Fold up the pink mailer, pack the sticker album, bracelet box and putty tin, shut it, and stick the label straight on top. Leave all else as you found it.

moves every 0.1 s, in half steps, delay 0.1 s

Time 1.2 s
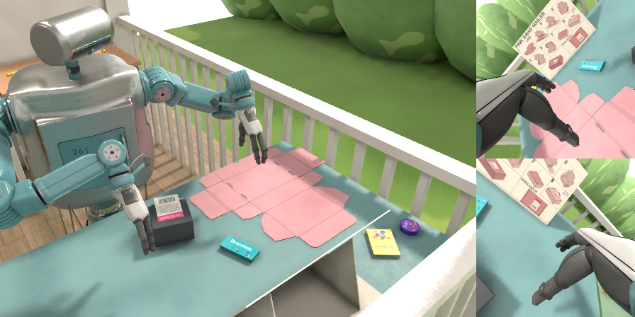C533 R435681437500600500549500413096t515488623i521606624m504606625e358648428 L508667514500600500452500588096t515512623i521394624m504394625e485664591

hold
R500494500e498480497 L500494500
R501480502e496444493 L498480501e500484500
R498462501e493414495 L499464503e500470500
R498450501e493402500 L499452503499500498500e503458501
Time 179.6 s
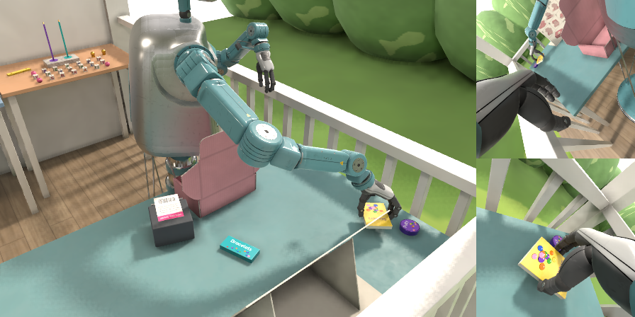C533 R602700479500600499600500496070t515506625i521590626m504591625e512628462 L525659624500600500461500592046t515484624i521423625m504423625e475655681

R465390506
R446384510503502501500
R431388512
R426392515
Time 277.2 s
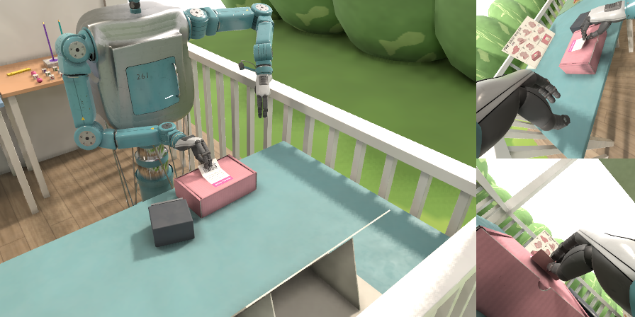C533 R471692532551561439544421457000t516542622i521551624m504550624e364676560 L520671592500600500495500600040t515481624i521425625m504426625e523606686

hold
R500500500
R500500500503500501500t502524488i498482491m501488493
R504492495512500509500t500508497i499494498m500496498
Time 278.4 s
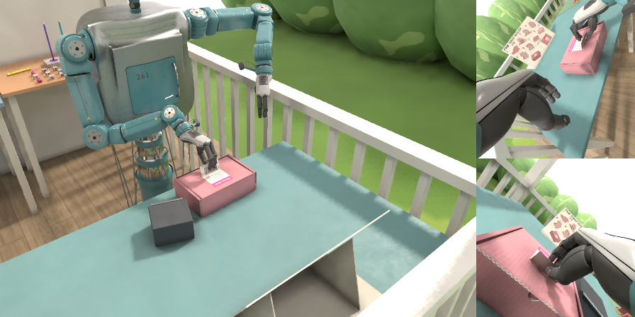C533 R474690530527590467561457434015t515531623i521561625m504562625e373675559 L520670592500600500495500600040t515481624i521425625m504426625e523606686

R509506488526500522500t500479500e543484475
R509504488526500522500t500487499i500504500e542480469
R508504491526500522500m501502500e543474462
R507504492526500522500t499498500e542474469
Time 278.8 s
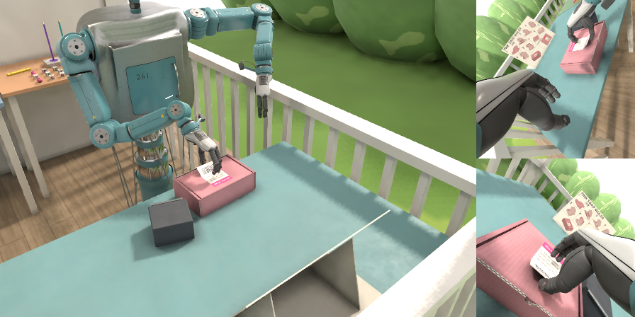C533 R475692528511598485566482427050t516508623i521574625m504574626e382671554 L520671592500600500495500600040t515481624i521425625m504426625e523606686

R505508493529500523500t499502501e542476481
R504510495529500523500t499505501e540472477
R504510495525500520500t499507501e533470469
R505508497514502513500t500509501e522480478
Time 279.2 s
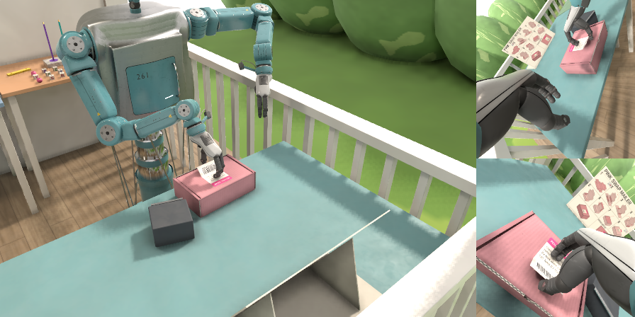C533 R476694528494600506567508426051t515508624i521574625m504575626e391665548 L520670592500600500495500600040t515481624i521425625m504426625e523606686

R503508501t501515500i500492499m500495499
Rt503530495i499482496m500490497
R503510501t505543488i499474491m500486495
Rt503528491i499484494m500492497
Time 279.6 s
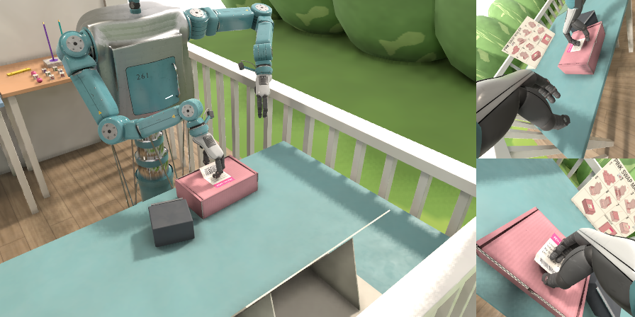C533 R476694528491599511566514426021t515528623i520561623m504567623e394663545 L520671592500600500495500600040t515481624i521425625m504426625e523606686

Rt499484504i501517504m500510503
Rt500472507i501522504
R498506501t500470506i502521504
Rt500477502i501513502
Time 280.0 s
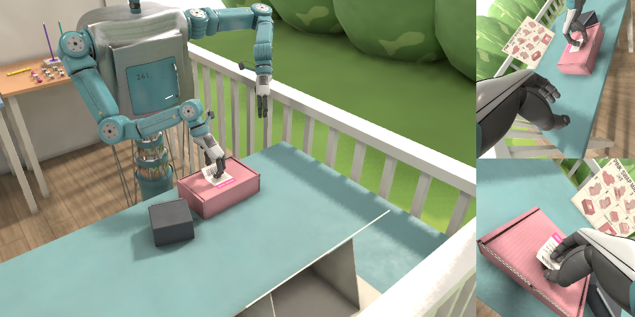C533 R476694528491599510566513426029t516525624i521568624m504570624e394663545 L520671592500600500495500600040t515481624i521425625m504426625e523606686

Rt500483500i501510501m499504501
Rt499489499i500509501m499504501
Rt499501499i500509501
R498508501i500514500m500509500
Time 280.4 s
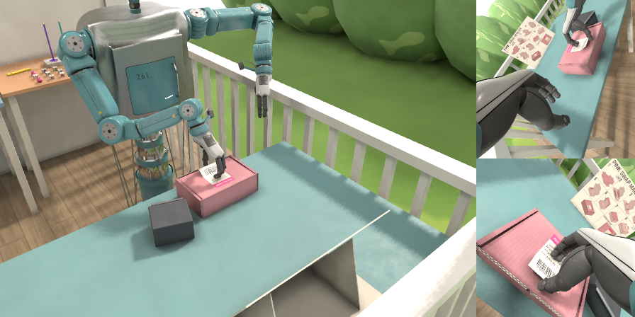C533 R476693528491599510566513426053t515506625i521574625m504574625e394663545 L520670592500600500495500600040t515481624i521425625m504426625e523606686

R495508503501500502500t500504500i500518500m500512500
R494508506i500518500m500513500
R494508506i500515500m500509500
R495508503
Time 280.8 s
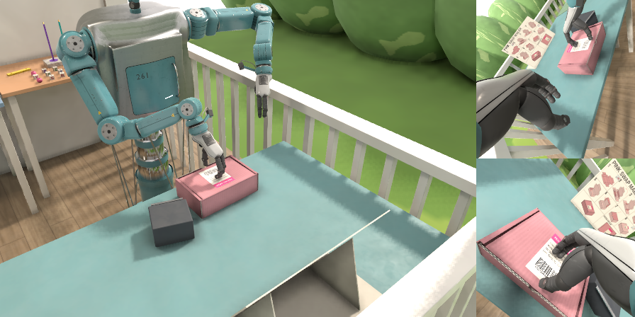C533 R475693529492599510566513426059t515511625i521584625m504585625e393663546 L520670592500600500495500600040t515481624i521425625m504426625e523606686

hold
Rm500500501
R499510498i501506500m501499501
R499506498498500501500i501505500m501498501
R497494499494500497500i501503500m500497501
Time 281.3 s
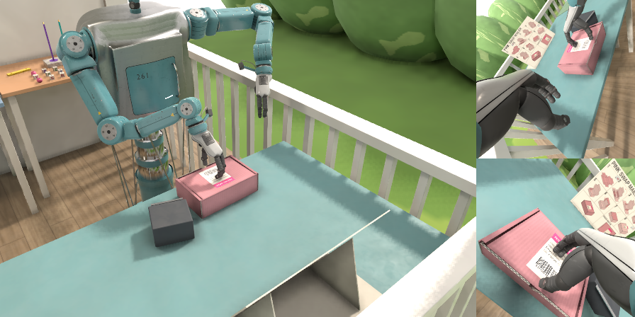C533 R475693529492599510566513426062t515511625i521588625m504587625e393664546 L520670592500600500495500600040t515481624i521425625m504426625e523606686

R502486496491500492500i500501500m500496501
R512486484490500490500i500495500m500497500
R522496474491500492500i499492500m500498499
R527502466491500492500
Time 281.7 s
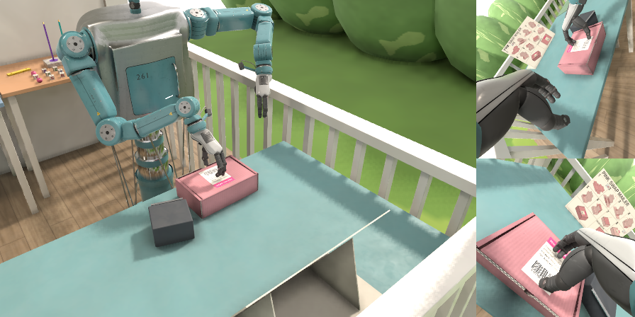C533 R477691527497600503567504426060t515511625i522588625m504583626e392664545 L520670592500600500495500600040t515481624i521425625m504426625e523606686

R526506469491500492500i500496500
R518510478494500494500
R510516490i500499500
R504522495499500498500
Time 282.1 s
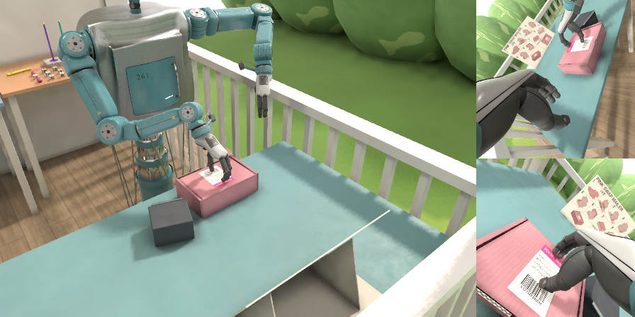C533 R482693521502600498567497426057t515511625i521583625m504583625e393663544 L520670592500600500495500600040t515481624i521425625m504426625e523606686

hold
R498494501
R494484506t500501500
R485482518
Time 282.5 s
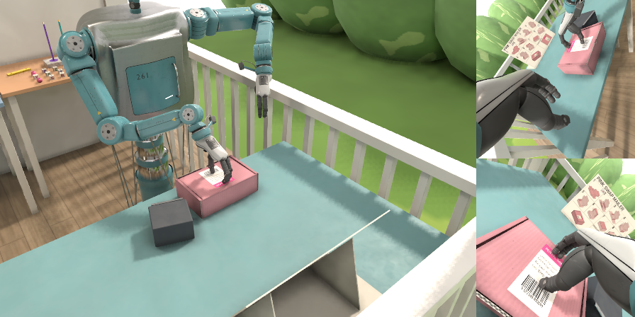C533 R482693521502600498567497426057t515511625i521582625m504583625e393663545 L520671592500600500495500600040t515481624i521425625m504426625e523606686

R477494525
R482506522
R491516512
R496522505
